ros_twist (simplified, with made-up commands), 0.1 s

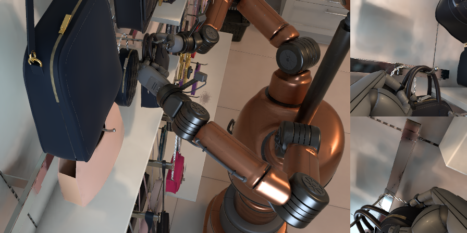R 470 69 1180, 12 88 46, 99 -11 -4, 29, tips 17 15 104, 17 56 106, 4 58 105, -10 59 102. L 459 154 1213, 17 -92 -36, -92 -2 -39, 0, tips 18 -37 67, 13 -49 107, 5 -37 63, -9 -34 55. Camera 301 874 2023, 7 -57 -82, -98 -17 3

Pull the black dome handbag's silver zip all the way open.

right_twist: {linear: {x: 0.000, y: 0.000, z: 0.000}, angular: {x: 0.00, y: 0.00, z: 0.00}}
right_gripper: {position: 0.014}
right_thumb: {thumb_x: 0.000, thumb_y: 0.000, thumb_z: 0.000}
right_index: {index_x: 0.000, index_y: 0.000, index_z: 0.000}
right_middle: {middle_x: 0.000, middle_y: 0.000, middle_z: 0.000}
right_ring: {ring_x: 0.000, ring_y: 0.000, ring_z: 0.000}
left_twist: {linear: {x: 0.008, y: 0.056, z: 0.020}, angular: {x: -0.03, y: 0.07, z: -0.01}}
left_gripper: {position: 0.000}
left_thumb: {thumb_x: 0.000, thumb_y: 0.000, thumb_z: 0.000}
left_index: {index_x: 0.009, index_y: 0.007, index_z: 0.001}
left_middle: {middle_x: 0.000, middle_y: 0.000, middle_z: 0.000}
left_ring: {ring_x: 0.000, ring_y: 0.000, ring_z: 0.000}
